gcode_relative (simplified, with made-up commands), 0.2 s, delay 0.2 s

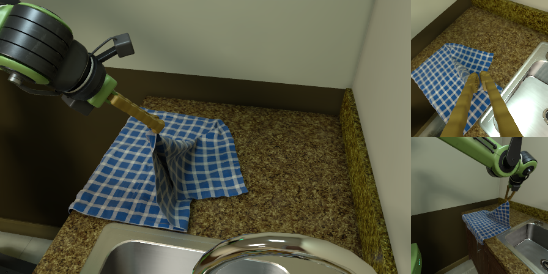R 767 41 1178, 31 57 -76, 84 -53 -6, 2. Camera 1025 -463 1555, -24 77 -59, 95 30 0

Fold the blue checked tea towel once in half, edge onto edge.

G91 G1 X10.0 Y0.5 Z11.1 A-0.1 B0.4 C0.2 S0.0
